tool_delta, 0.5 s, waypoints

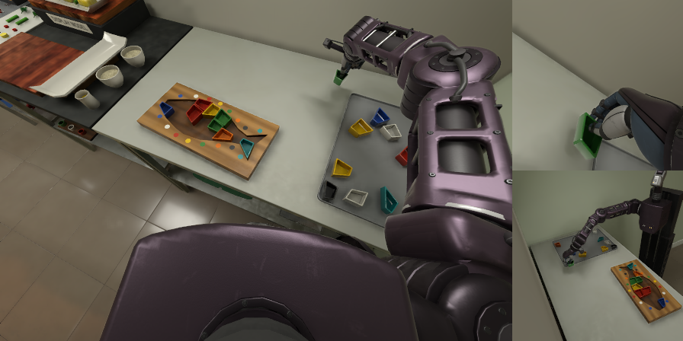R 314 421 576, 4 100 6, 59 -7 81, 0, tips 12 34 104, 20 45 105, 5 45 105, -9 36 47, -18 35 43. Base. Camera 506, 0 91 41, 100 0 0

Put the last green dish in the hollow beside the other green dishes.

R660385492499507430500t502514494i498494498m500492496r500500500l500500500 B500500500
